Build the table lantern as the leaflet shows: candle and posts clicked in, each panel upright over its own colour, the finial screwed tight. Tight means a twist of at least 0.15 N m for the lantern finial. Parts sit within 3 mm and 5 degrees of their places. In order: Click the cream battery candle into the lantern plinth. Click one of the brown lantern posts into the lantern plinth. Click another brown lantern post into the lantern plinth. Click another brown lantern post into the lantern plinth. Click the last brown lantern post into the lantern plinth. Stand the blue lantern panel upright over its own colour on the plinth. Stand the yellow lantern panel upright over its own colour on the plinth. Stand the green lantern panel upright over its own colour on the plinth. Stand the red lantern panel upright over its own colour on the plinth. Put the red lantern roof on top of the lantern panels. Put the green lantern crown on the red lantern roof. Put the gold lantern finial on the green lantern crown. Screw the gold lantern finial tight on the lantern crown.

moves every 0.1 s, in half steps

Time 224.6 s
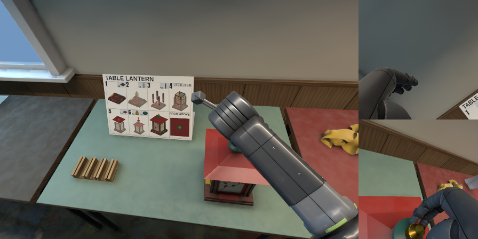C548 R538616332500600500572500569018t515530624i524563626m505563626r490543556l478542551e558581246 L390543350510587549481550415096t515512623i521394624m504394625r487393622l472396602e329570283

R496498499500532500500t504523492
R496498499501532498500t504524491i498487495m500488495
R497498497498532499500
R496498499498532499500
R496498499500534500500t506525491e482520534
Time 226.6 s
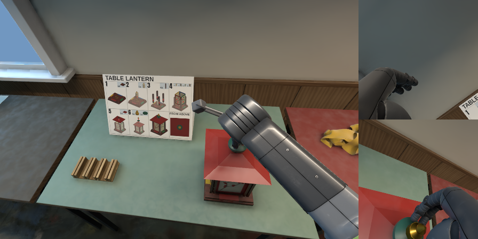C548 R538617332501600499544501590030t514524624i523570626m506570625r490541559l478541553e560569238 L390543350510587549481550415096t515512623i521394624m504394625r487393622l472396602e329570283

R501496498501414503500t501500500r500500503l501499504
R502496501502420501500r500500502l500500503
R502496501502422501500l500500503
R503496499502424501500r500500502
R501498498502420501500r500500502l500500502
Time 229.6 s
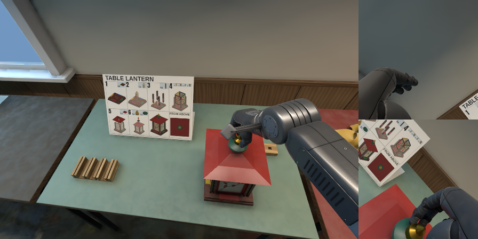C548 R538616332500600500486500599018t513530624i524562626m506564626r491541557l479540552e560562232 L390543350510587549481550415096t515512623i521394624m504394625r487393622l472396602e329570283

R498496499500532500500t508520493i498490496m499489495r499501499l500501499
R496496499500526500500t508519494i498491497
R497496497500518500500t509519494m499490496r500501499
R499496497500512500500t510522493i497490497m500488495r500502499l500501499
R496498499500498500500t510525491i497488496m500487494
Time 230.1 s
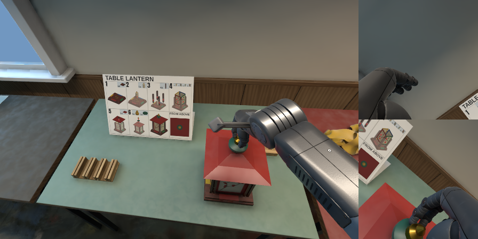C548 R538616332500600500506500600018t512530624i524562625m506564626r490542556l478541551e560561232 L390543350510587549481550415096t515512623i521394624m504394625r487393622l472396602e329570283

Rt511525491
R497496497
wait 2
Rt510521493i498490497m499489496
Rt504509498i499496499m500495498
Rt500499500i500501500m500501500
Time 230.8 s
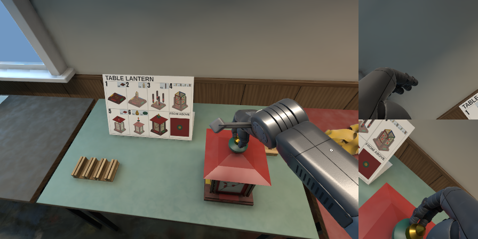C548 R538616332499600500503500600019t512529624i524562626m506564626r490543556l478542551e560561232 L390543350510587549481550415096t515512623i521394624m504394625r487393622l472396602e329570283

Ri500501500
Rt501498500i500502500m500501500
Rt501498500i500502500m500502500
Rt501496500i500505500m500504500
Rt502495500i500506500m500506499r500499502l500499501
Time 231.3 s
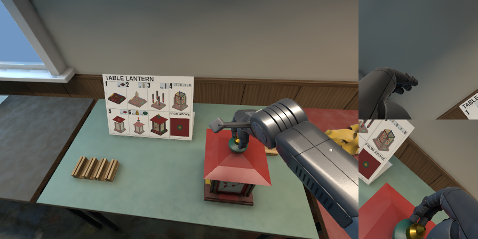C548 R538616332499600500503500600027t513525624i524567626m506568626r490543556l478542551e560561232 L390543350510587549481550415096t515512623i521394624m504394625r487393622l472396602e329570283

Rm500504499r500498506l501498505
Rt502498500r500498504l500498504
Rt501500500r500498507l501498506
hold
Rm500499500r500499505l501500504
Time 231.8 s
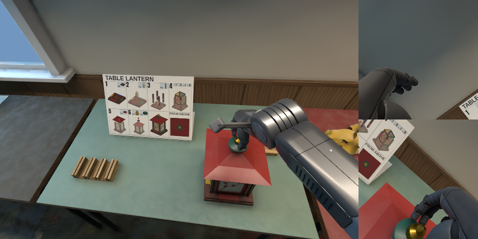C548 R538616332499600500503500600033t515523624i524571626m506571625r490540564l479539558e560561232 L390543350510587549481550415096t515512623i521394624m504394625r487393622l472396602e329570283

Rr500500502l500500502
hold
hold
R498480499t500497500i500504500m500504500
R498460499
R491446501
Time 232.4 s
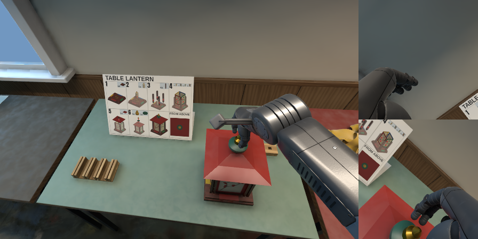C548 R538612332499600500503500600038t514521624i524573626m506573625r490540566l478539559e560561232 L390543350510587549481550415096t515512623i521394624m504394625r487393622l472396602e329570283

R480440507
R457448522
R436464535
R431478539
R436484537
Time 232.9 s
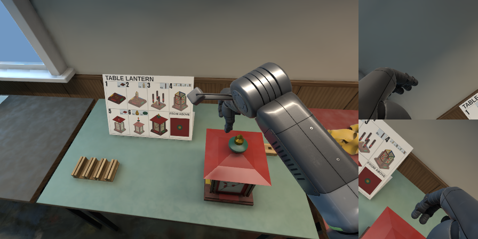C548 R526601339499600500503500600040t514520624i524575626m506575625r490540566l479539559e558578247 L390543350510587549481550415096t515512623i521394624m504394625r487393622l472396602e329570283

R443486529
R450486523
R462488515
R471492512
R484496507
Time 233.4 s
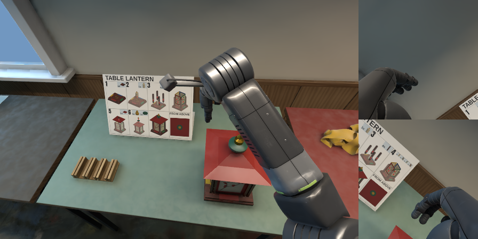C548 R514599345499600500503500600040t514520624i524575626m506575625r490540566l479539559e551588262 L390543350510587549481550415096t515512623i521394624m504394625r487393622l472396602e329570283

hold
hold
hold
R497496497
hold
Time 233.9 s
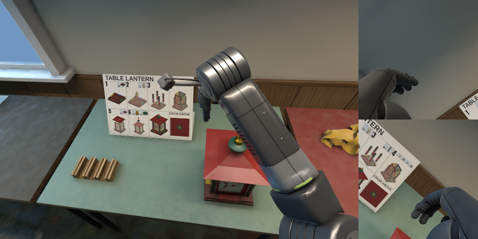C548 R514599345499600500503500600040t514520624i524575626m506575625r490540566l479539559e551588263 L390543350510587549481550415096t515512623i521394624m504394625r487393622l472396602e329570283

hold
hold
hold
hold
hold
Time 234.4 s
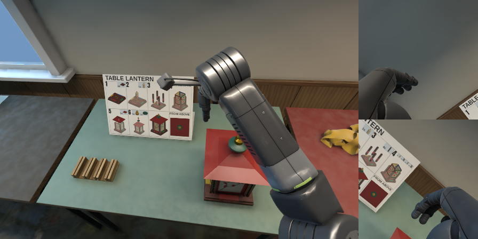C548 R514599345500600500503500600040t514520624i524575626m506575625r490540566l479539559e551588263 L390543350510587549481550415096t515512623i521394624m504394625r487393622l472396602e329570283

done
